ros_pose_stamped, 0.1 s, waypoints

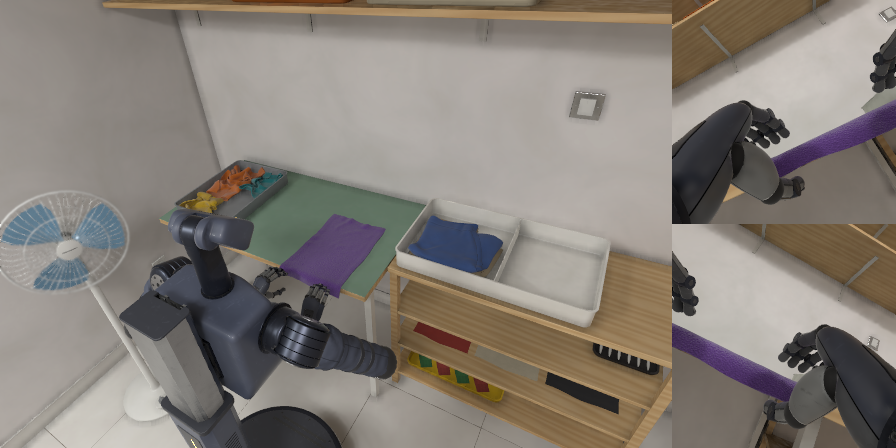R 439 36 756, 90 25 -36, 37 0 93, 52, tips 15 14 124, 21 80 126, 4 80 125, -12 81 122, -28 83 109. L 438 192 756, 90 -23 -36, -37 -1 -93, 52, tips 15 -13 124, 21 -80 126, 4 -80 125, -13 -81 122, -27 -83 109. Base. Camera -373 -684 1880, 64 47 -60, 53 -84 -9
right_pose: {position: {x: 0.4393, y: 0.0365, z: 0.7556}, orientation: {x: 0.530, y: 0.631, z: 0.467, w: 0.323}}
right_gripper: {position: 0.0516}
right_thumb: {thumb_x: 0.0149, thumb_y: 0.0136, thumb_z: 0.1242}
right_index: {index_x: 0.0212, index_y: 0.0802, index_z: 0.1257}
right_middle: {middle_x: 0.0043, middle_y: 0.0804, middle_z: 0.1251}
right_ring: {ring_x: -0.0124, ring_y: 0.0807, ring_z: 0.1215}
right_little: {little_x: -0.0278, little_y: 0.0831, little_z: 0.1094}
left_pose: {position: {x: 0.4380, y: 0.1921, z: 0.7557}, orientation: {x: -0.535, y: 0.626, z: -0.465, w: 0.325}}
left_gripper: {position: 0.0519}
left_thumb: {thumb_x: 0.0148, thumb_y: -0.0133, thumb_z: 0.1244}
left_index: {index_x: 0.0212, index_y: -0.0802, index_z: 0.1256}
left_middle: {middle_x: 0.0039, middle_y: -0.0803, middle_z: 0.1255}
left_ring: {ring_x: -0.0125, ring_y: -0.0815, ring_z: 0.1219}
left_little: {little_x: -0.0274, little_y: -0.0831, little_z: 0.1092}
base: {forward: 0.0000, left: 0.0000, turn_left: 0.000}

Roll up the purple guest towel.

right_pose: {position: {x: 0.4439, y: 0.0350, z: 0.7504}, orientation: {x: 0.525, y: 0.628, z: 0.471, w: 0.329}}
right_gripper: {position: 0.0517}
right_thumb: {thumb_x: 0.0149, thumb_y: 0.0136, thumb_z: 0.1243}
right_index: {index_x: 0.0211, index_y: 0.0803, index_z: 0.1257}
right_ring: {ring_x: -0.0123, ring_y: 0.0808, ring_z: 0.1215}
right_little: {little_x: -0.0277, little_y: 0.0831, little_z: 0.1094}
left_pose: {position: {x: 0.4438, y: 0.1912, z: 0.7496}, orientation: {x: -0.529, y: 0.625, z: -0.470, w: 0.329}}
left_gripper: {position: 0.0510}
left_thumb: {thumb_x: 0.0148, thumb_y: -0.0137, thumb_z: 0.1244}
left_index: {index_x: 0.0212, index_y: -0.0804, index_z: 0.1256}
left_middle: {middle_x: 0.0039, middle_y: -0.0804, middle_z: 0.1255}
left_ring: {ring_x: -0.0126, ring_y: -0.0823, ring_z: 0.1219}
left_little: {little_x: -0.0276, little_y: -0.0832, little_z: 0.1090}
base: {forward: -0.0011, left: 0.0000, turn_left: 0.000}
